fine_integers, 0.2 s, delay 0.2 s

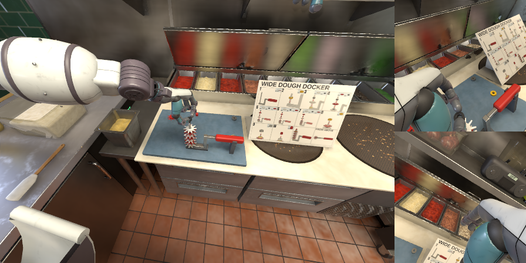R 682 -125 1461, 0 0 -100, 100 0 0, 119, tips 21 -14 152, 30 130 154, 6 130 155. L 563 156 1107, -4 -31 -95, -97 25 -4, 5, tips 24 -38 134, 27 -72 136, 9 -55 78. Base. Head 14 48. Camera 157 20 1500, 65 17 -74, 25 -97 0
68238,-12514,146075,-22182,-22189,27,11900,2126,-1356,15191,2995,12956,15361,573,13025,15452,56254,15609,110654,17645,-22947,3341,548,2388,-3801,13393,2745,-7238,13610,901,-5539,7848,0,0,0,2527,8333

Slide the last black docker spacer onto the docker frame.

68211,-12494,146093,-22182,-22189,24,11900,2124,-1353,15192,2996,12954,15362,572,13023,15453,56256,15636,107315,17654,-22942,3354,0,2510,-4694,13044,2874,-6376,13180,901,-5541,7839,1,-9,1,2521,8304
